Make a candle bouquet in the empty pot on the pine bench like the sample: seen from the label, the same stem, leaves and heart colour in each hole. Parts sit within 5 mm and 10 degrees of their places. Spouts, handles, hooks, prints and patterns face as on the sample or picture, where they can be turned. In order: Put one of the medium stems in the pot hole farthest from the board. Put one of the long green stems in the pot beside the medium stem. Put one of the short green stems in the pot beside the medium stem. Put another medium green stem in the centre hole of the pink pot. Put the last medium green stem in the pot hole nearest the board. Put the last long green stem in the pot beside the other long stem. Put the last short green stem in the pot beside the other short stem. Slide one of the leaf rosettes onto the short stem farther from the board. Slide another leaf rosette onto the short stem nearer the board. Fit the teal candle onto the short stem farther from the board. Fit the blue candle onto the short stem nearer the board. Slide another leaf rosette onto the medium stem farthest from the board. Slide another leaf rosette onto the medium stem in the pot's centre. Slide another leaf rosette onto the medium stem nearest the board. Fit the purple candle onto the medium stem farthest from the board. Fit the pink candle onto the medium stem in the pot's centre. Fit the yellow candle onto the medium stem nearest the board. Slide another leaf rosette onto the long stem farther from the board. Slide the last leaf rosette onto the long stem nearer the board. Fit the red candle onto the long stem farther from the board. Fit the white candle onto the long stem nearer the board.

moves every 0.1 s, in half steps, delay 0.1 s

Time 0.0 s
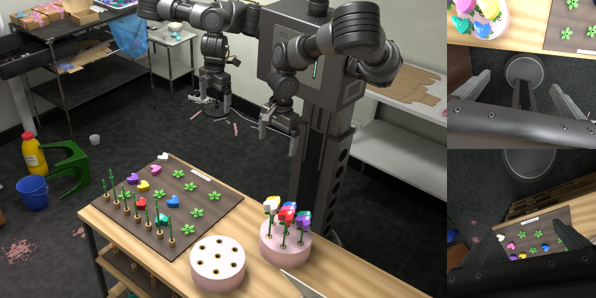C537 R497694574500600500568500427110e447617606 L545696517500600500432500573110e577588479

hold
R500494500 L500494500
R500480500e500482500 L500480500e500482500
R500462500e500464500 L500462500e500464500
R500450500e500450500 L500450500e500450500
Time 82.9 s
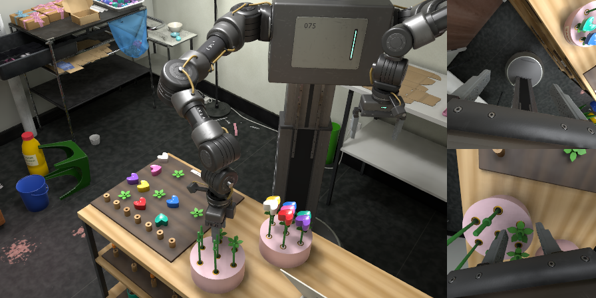C537 R501735463500600500528500596051e473638509 L614682508500600500400500508110e662573500

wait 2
R500492500
R500482500
R500464500
R497450503
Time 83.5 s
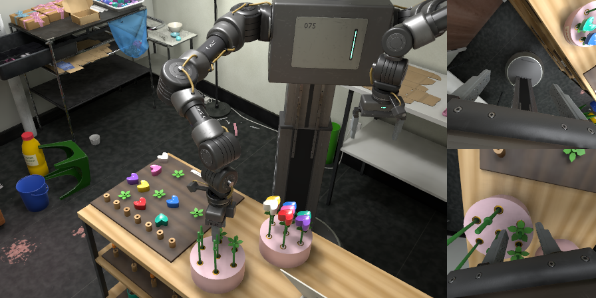C537 R501733463500600500528500596051e472636510 L614682508500600500400500508110e662573500

R479426515501496498500
R453412531501488498497e448424533 Le499500502
R421426555502478501500e425424554
R396456573502472501500e415450574
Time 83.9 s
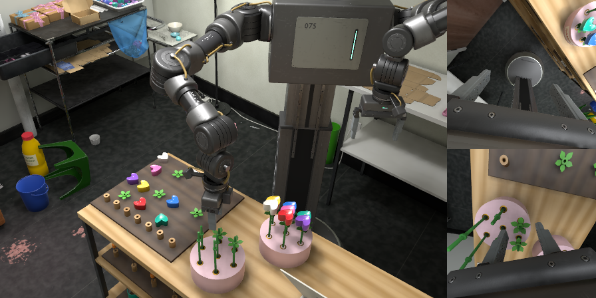C537 R497721465500600499525500597048e467628513 L614682508500600500400500508110e662573500

R384488583502468501500e407482590
R382508583501468498500e413498595
R386532578500468500500e429512588
R394556573502472501500e442524576
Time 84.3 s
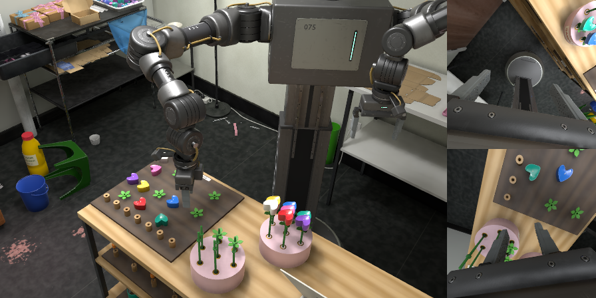C537 R476716480500600500505500600048e449621529 L614682508500600500400500508110e662574501

R413584563502476501500e461540556
R431606550500482500500e477548536
R457614533500488500500
R475600516
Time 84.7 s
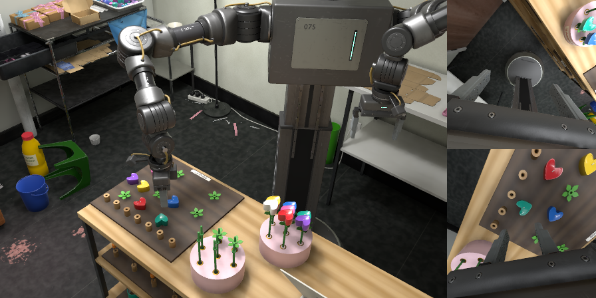C537 R457734494500600500487500599048e441631541 L614682508500600500400500508110e662574501

R489576506499498502500
R497550503
R502524501
R502508501500500500500
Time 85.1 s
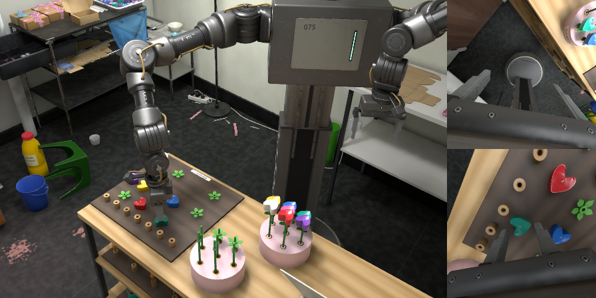C537 R454748495500600500485500599048e443638540 L614682508500600500400500508110e662574501

hold
hold
hold
R500520500
R500538500
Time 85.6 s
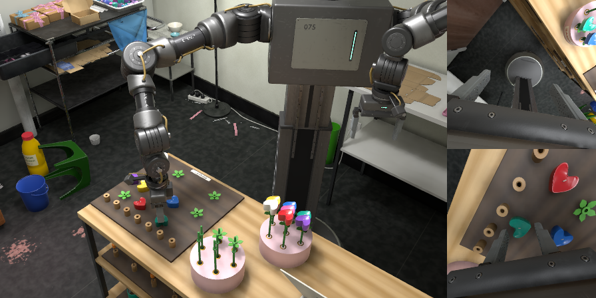C537 R454748495500600500485500599048e443638539 L614682508500600500400500508110e662574501

R501540503
R501524498
hold
hold
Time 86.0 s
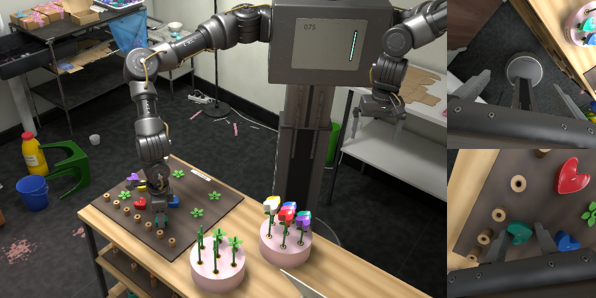C537 R454755495500600500485500599048e444642538 L614682508500600500400500508110e662574501

hold
R502500501500498500483
hold
R500500500
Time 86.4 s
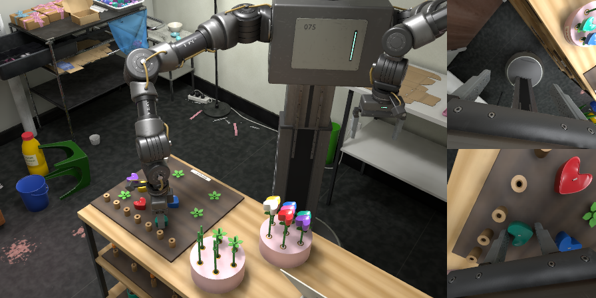C537 R454755495500600500485500599047e445642538 L614682508500600500400500508110e662574501

hold
hold
hold
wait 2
R502482501
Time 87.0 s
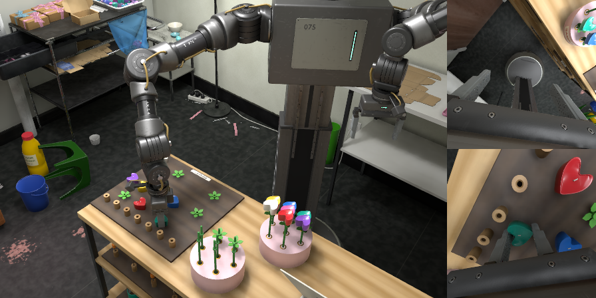C537 R454755495500600500485500599037e444642538 L614682508500600500400500508110e662574501

R505458498498502499500
R518426488498506499500
R535404475500512500500e497444497
R562400456502522501500
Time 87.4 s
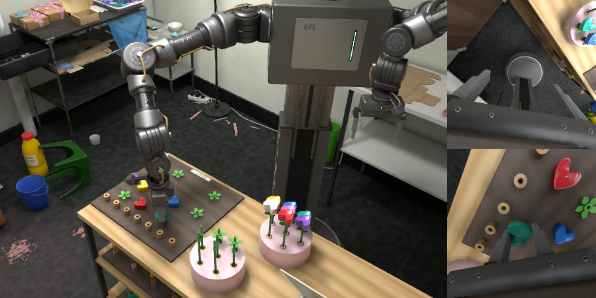C537 R457742493500600499489501599037e442635539 L613682508500600500400500508110e662574501

R586412439502532501500
R606432426502540501500
R612448421500542500500
R617460421500544500500e577488414
